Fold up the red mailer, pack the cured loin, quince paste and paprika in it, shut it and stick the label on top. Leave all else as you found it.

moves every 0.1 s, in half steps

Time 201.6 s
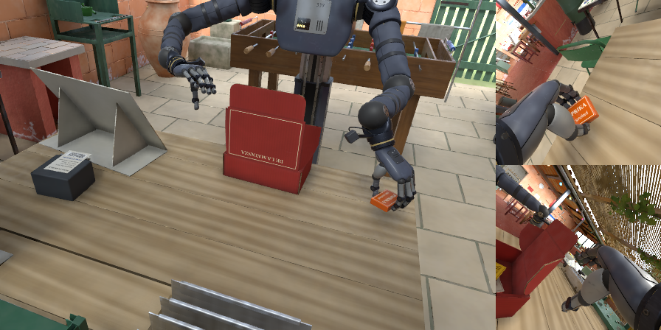C531 R467598509534571439549431447093t515493624i521600625m504601626r487601622l473598606e431569627 L593635441500600500439500579045t515483624i521423625m504423625r487425622l473427609e621591530

L438438513500520500500
L438438513500520500500r501504499
L438440513502520500500
L440442513502522500500
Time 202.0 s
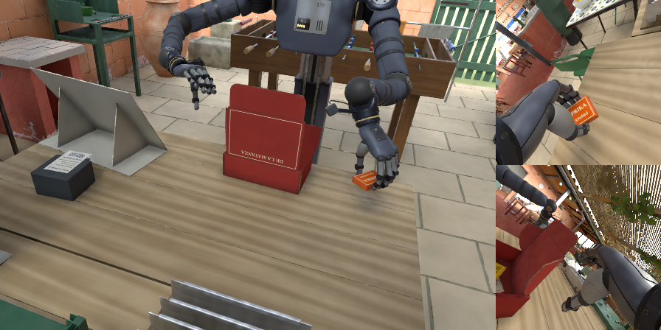C531 R467598509534571439549431447093t515493624i521600625m504601626r487601622l473598606e431569627 L577620444500600500454500589045t515483624i521423625m504423626r488424621l473427609e617589528

L449446522500522500500
L464454534500522500500e510496499
L485468553500522500500t499477495i499511499r500503499e535510510
L507480571500524500500
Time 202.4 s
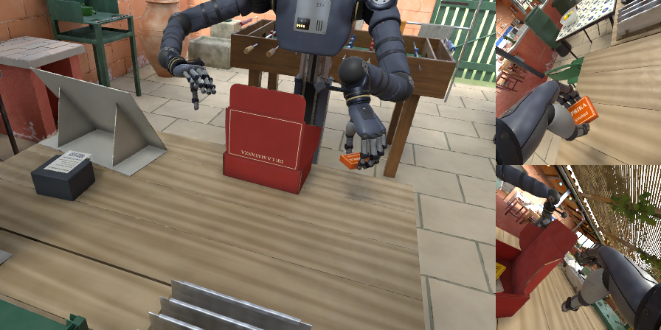C531 R467599509535571439549431447093t515493624i521600625m504601626r487601622l473598606e431569627 L570612451500600499468501595045t514483624i521423625m504423626r488424621l473427609e619589528

L525492588502524500500
L536498597502524500500
L540502602502526500500t501478495m500507498
L542502602502526500500t501479495i500510498
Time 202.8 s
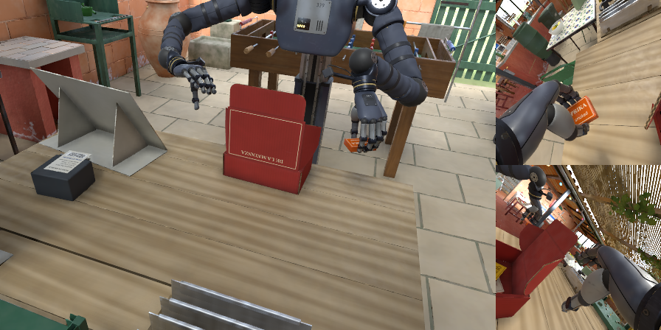C531 R467598509535571439549431447093t515493624i521600625m504601626r487601622l473598606e431569627 L578611475500600499489501599045t514483624i521423626m504423626r488423621l473427609e636595537

L542500602502526500500t501479496e590506555
L538500599502526500500e586496555
L525504592502524500500t502477495i500511498e573494549
L508508580502524500500t502476494i500512498
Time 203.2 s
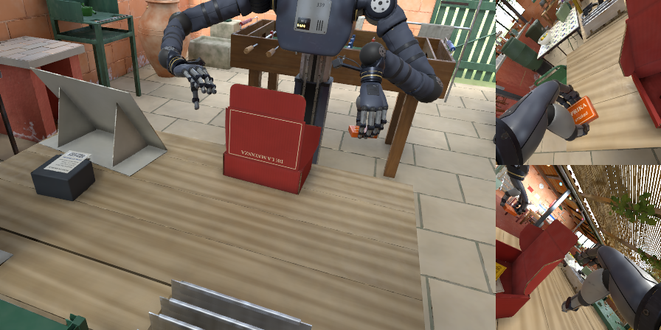C531 R467598510535571439549431447093t515493624i521600625m504601626r487601622l473598606e431569627 L585611496500600499508501600045t514483624i521423625m504423625r488424621l473427609e654596549

L481512556502524500500t502475494
L453516535502522500500
L429522517502522500500i499512498
L414524508500522500500
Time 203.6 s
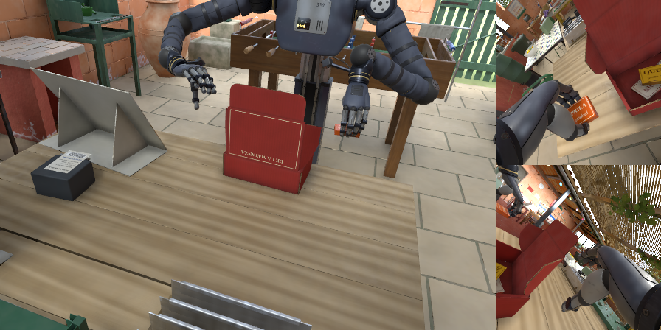C531 R467598509534571439549431447093t515493624i521600625m504601626r487601622l473598606e431569627 L573615502500600500526500597044t515482624i521423625m504423625r488423621l473427609e652598551

L411524505500522500500
L411524505500522500500
L411524505500522502500
L411524505500522502500
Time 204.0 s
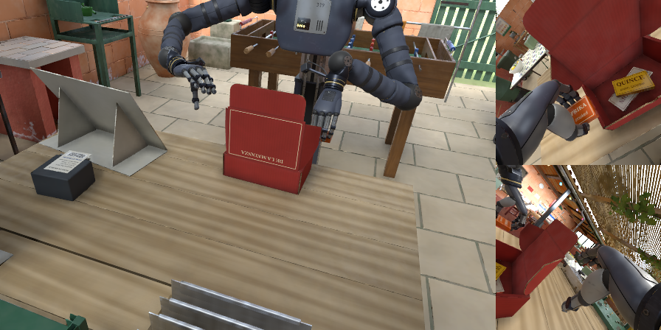C531 R467598510534571439549431447093t515493624i521600625m504601626r487601622l473598606e431569627 L553621504500600500542500591044t515482624i521423625m504423625r488423621l473427609e637603547

L413524505500522500500
L413524505500522500500
L411524505500522502500
L411524505500520502500
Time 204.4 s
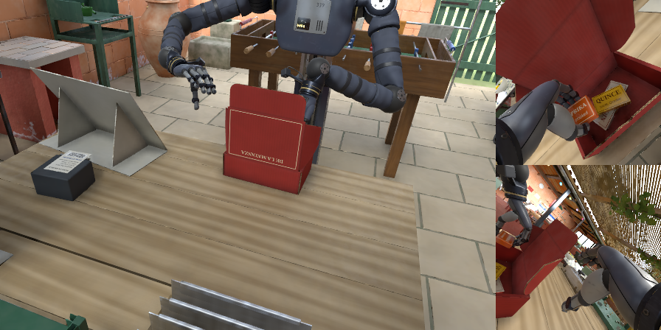C531 R467598509534571439549431447093t515493624i521600625m504601626r487601622l473598606e431569627 L533626505500600501557499582044t515482624i521423625m504423625r488423621l473427609e623605544

L413524505500520502500e441496487
L419522506498520502500
L449512504498512502500
L484504500500504502500
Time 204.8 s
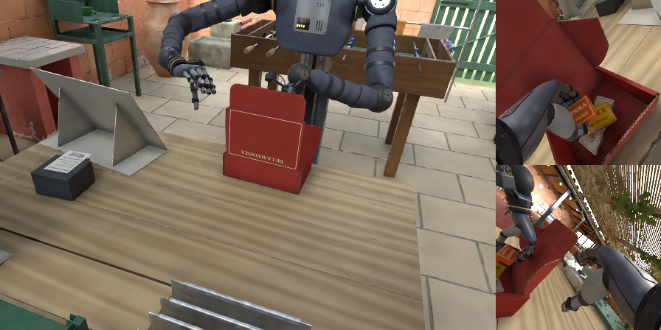C531 R467599509534571439549431447093t515493624i521600625m504601626r487601622l473598606e431569627 L519630506500600500566500575044t515482624i521423625m504423625r488424621l473427609e611604542

L502500500
hold
hold
hold
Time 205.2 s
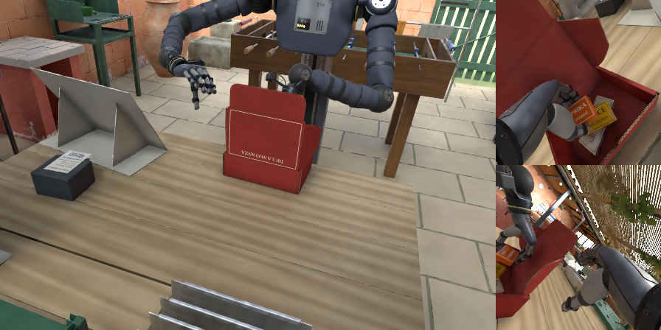C531 R467598509534571439549431447093t515493624i521600625m504601626r487601622l473598606e431569627 L520630506500600500566500575044t515482624i521423625m504423625r488424621l473427609e612604542

L500544502
L500582504
L501572504
L502540502
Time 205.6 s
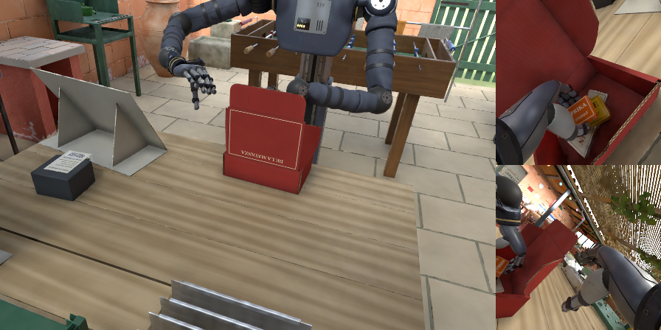C531 R467598509534571439549431447093t515493624i521600625m504601626r487601622l473598606e431569627 L520643506500600500566500575044t515482624i521423625m504423625r488423621l473427609e613607546

L500518502
L500508502
hold
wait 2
Lt501487498i500506499m500504499r500502500
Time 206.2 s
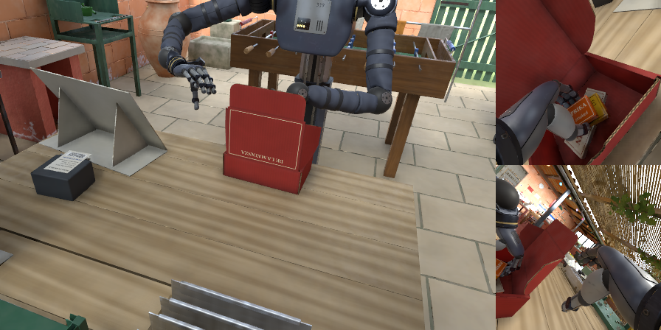C531 R467598509534571439549431447093t515493624i521600625m504601626r487601622l473598606e431569627 L519645507500600500566500575044t515482624i521423625m504423625r488423621l473427609e613607547

Lt501500500i500501500m500501500r500501500
Lt500502500i500499500m500499500r500498500l500498500
Lt499503500i500497500m500497500r500497500l500497500
Lt499503500i500496500m500495500r500495500l500495500
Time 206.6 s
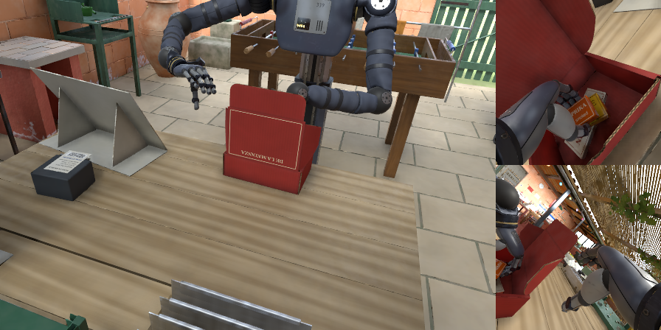C531 R467598509534571439549431447093t515493624i521600625m504601626r487601622l473598606e431569627 L519645507500600500566500575049t515485624i521421625m504422626r488422621l473425609e613607547

Lt500507500i500493500m500493500r500493500l500489500
Lt500506500i500496500m500495500l500491500
Lt500504500
Lt500501500r500499501l500497500
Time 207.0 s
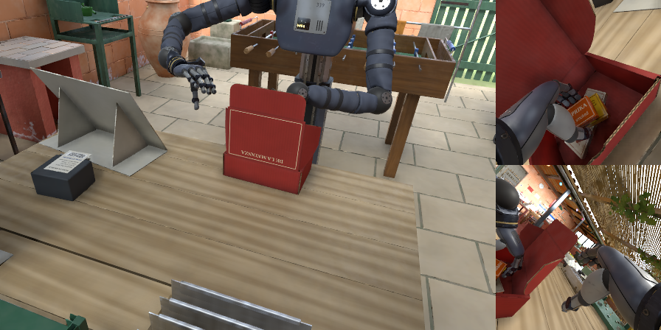C531 R467598509534571439549431447093t515493624i521600625m504601626r487601622l473598606e431569627 L519645507500600500566500575061t515491624i521415625m504415625r488415621l473415609e613607547

hold
L500484500t500503500i500497500m500497500r500497501l500496500
L500456500
L500438500t500502500l500498500
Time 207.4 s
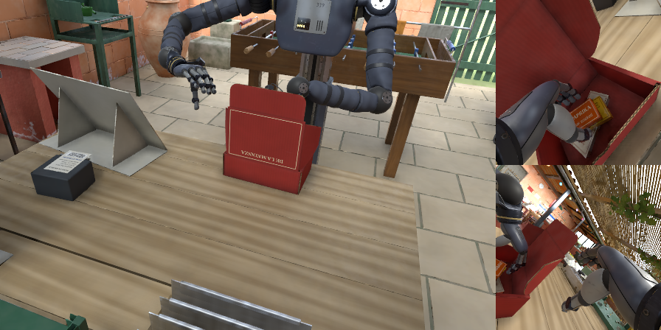C531 R467598509534571439549431447093t515493624i521600625m504601626r487601622l473598606e431569627 L519641506499600500566501575065t515493624i521413625m504413625r488413622l472411609e613607546

L500434500
L500448500
L500476500l500499500
hold
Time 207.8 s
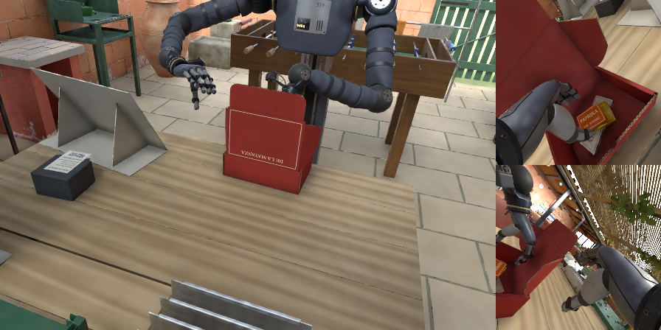C531 R467598510534571439549431447093t515493624i521600625m504601626r487601622l473598606e431569627 L519630506500600500566500575066t515494624i521413625m504412625r488412622l473410609e611605543

L500500500
hold
L512482497500500504500t500491500i500508500m500508500r500508500l500508500
L533450490498498514500t500488500i500512500m500512500r500511500l500512500e544492489
L548428484500498520500t500488500i500512500m500512500r500511499l500511500
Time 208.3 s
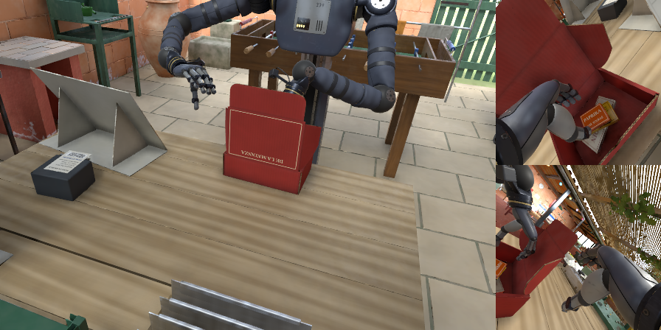C531 R467599510535571439549431447093t515493624i521600625m504601626r487601622l473598606e431569627 L521627506497600500566502576059t515490624i521417625m504416626r488416622l473415610e616604542

L553422482499498522500t501500500i500501500m500501500
L553424482499496524500t501492499i500504499m500502499r500505500l500504500
L551426482499496522500t500499500i500504500m500504500
L550424484499496522500t500496500
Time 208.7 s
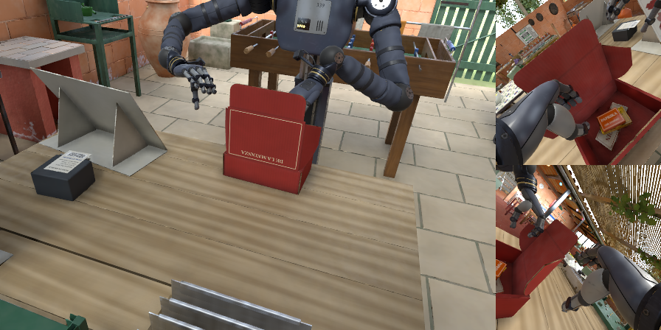C531 R467598509535571439549431447093t515493624i521600625m504601626r487601622l473598606e431569627 L533608501478597498562516577040t515480624i521426625m504424625r488426622l473425609e629601541

L551424482499496522500t500497500i500501500m500501500
L549428482499498522500t501485497i500507499m500503499
L545432481499498524500t500498500i500502500m500501500
L535440476499496524500t500493499i500505500m500504500
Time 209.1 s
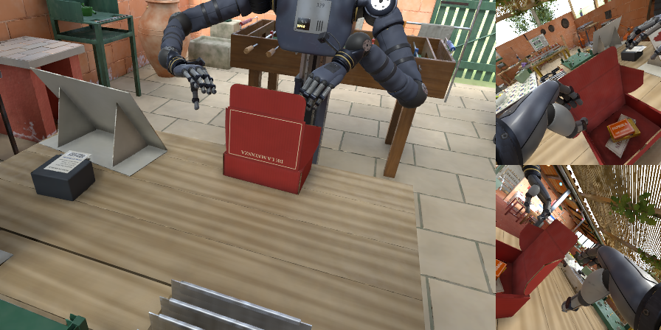C531 R467598509535571439549431447093t515493624i521600625m504601626r487601622l473598606e431569627 L543592497461592496556527578026t516471623i521432625m504428625r488427622l473425609e639598542

L524450473497496526500t499507502i500497501m500500501
L514462467499496526500i500497500m500499500
L508468465499496528500
L506470465499494528500t500502500
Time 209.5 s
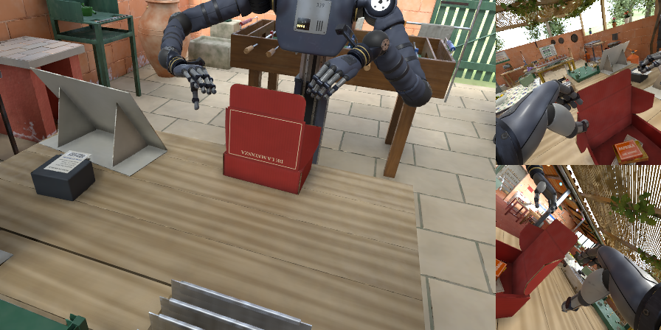C531 R467598510535571439549431447093t515493624i521600625m504601626r487601622l473598606e431569627 L546582490443582494547539579034t515478625i521429625m504428625r488427622l473425609e643598544

L504472464499494528500
L504470464496496530500
L504472466497496528500
L485494472499496522500
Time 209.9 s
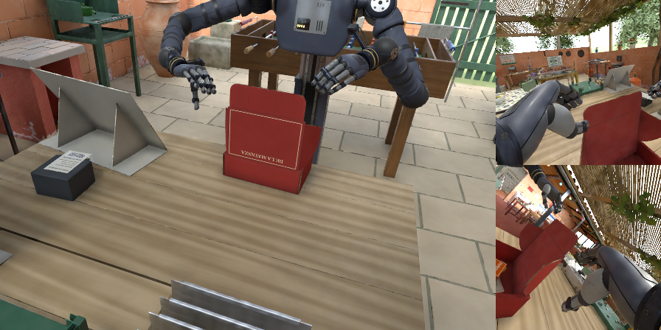C531 R467598510534571439549431447093t515493624i521600625m504601626r487601622l473598606e431569627 L547575482427568490535549580035t515478625i521428625m504428625r488427622l473425609e642601547

L452532480
L437552488t500498500r500504500l500505500
L446542493t501492499i500503500m500502500
L466526498t500496500m500503500l500503500
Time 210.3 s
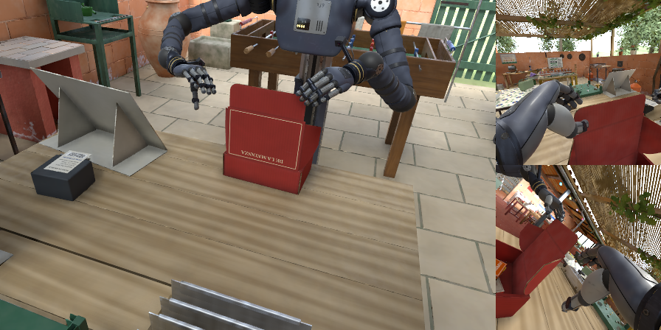C531 R467599509534571439549431447093t515493624i521600625m504601626r487601622l473598606e431569627 L537582479424564490532550581034t515477625i521428625m504428625r488429622l473427609e633605548

L484514500t500495500i500509500m500507500r500505500l500505500
L494508499t500497500i500504500m500505500r500505500l500505500
Lt500496500i500505500m500505500r500506500l500505500
L498500500t500498500i500501500m500501500l500503500
